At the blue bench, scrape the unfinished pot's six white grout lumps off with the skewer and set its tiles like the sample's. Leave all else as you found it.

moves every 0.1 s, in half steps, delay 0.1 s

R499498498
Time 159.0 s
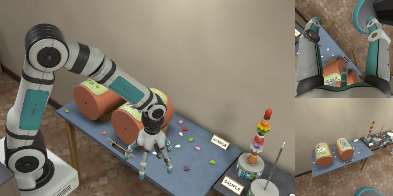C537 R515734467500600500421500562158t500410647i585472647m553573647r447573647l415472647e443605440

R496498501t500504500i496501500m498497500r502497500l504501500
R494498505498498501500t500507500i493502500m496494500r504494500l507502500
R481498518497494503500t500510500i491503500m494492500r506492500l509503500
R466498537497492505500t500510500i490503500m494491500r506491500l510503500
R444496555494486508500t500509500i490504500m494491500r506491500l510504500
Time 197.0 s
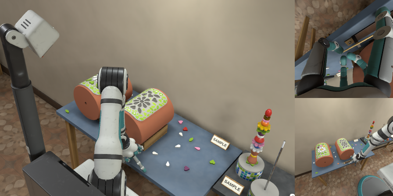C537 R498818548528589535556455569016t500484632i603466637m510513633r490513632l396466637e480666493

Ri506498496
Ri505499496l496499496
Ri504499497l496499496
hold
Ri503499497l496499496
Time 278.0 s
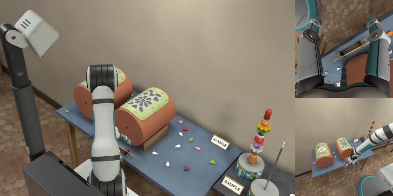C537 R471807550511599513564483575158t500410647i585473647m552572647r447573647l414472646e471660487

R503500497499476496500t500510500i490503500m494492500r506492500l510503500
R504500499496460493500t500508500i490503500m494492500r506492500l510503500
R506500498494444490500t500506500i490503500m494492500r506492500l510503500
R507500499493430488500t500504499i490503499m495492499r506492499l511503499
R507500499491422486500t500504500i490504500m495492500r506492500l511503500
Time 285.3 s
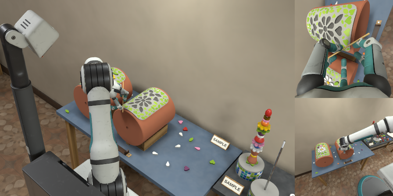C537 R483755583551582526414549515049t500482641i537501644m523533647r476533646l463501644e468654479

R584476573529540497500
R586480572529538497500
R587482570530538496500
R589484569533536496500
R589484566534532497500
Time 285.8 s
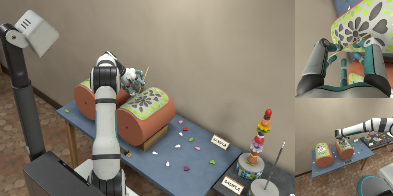C537 R506749604562575524429541557049t500482641i537501644m523533647r476533646l463501644e474667493

R591484562536530496500
R590484561537528495500
R583488556536524496500
R568498544530518496500
R548508530523512496500
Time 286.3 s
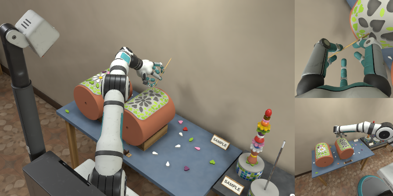C537 R530746622571565527450519585049t500482641i537501644m523533647r476533646l463501644e482683505

R526512515513506497500
R508508504506502498500
hold
R499500498
hold
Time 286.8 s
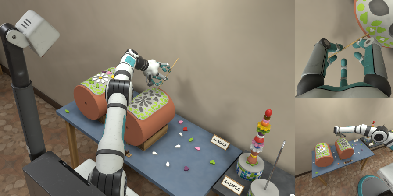C537 R537748626574560529456511589049t500482641i537501644m523533647r476533646l463501644e484689508

hold
hold
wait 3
R496502498
R493508501
R491510502
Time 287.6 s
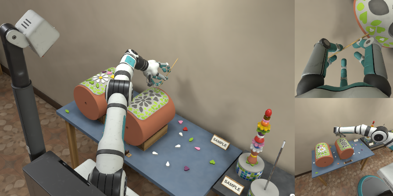C537 R536748627574560529456511589049t500482641i537501644m523533647r476533646l463501644e484690508

R494506499
R501500492
R509498482
R513496478
R512498480
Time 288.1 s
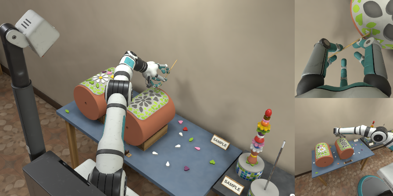C537 R536750626574560529456511589049t500482641i537501644m523533647r476533646l463501644e484690508

R507498486
hold
hold
hold
R495498504
R491498511
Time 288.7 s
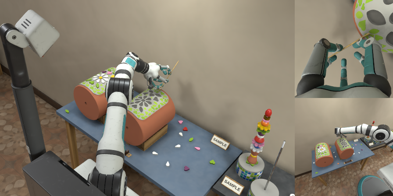C537 R537750624574560529456511589049t500482641i537501644m523533647r476533646l463501644e484687507

R489500515
R489498512
R497498500
R505498488
R512498480
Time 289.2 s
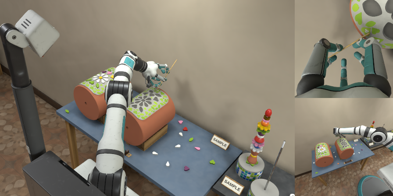C537 R535751627574561529456511589049t500483641i537501644m523533647r476533646l463501644e483691509

R513498478
hold
hold
R500498497
hold
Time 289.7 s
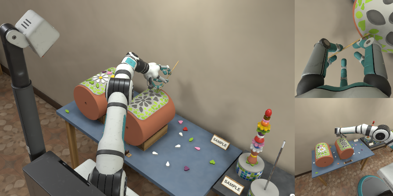C537 R537751624574561529456511589049t500483641i537501644m523533647r476533646l463501644e484687507

R500498497
R495498504
R491500511
R489500515
R489500512
R497500500
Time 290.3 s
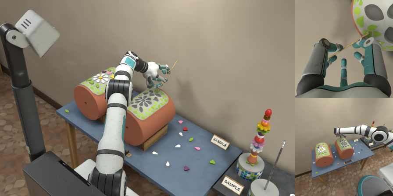C537 R536751626574561529456511589049t500483641i537500644m523533647r476533646l463502644e484690508

R505498488
R510500481
R512500480
R508500485
hold
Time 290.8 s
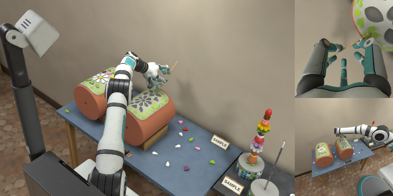C537 R537751625574561529456511589049t500483641i536502644m523533647r476533646l462502644e484688507

hold
R498500504
R495498509
R492498515
R490498513
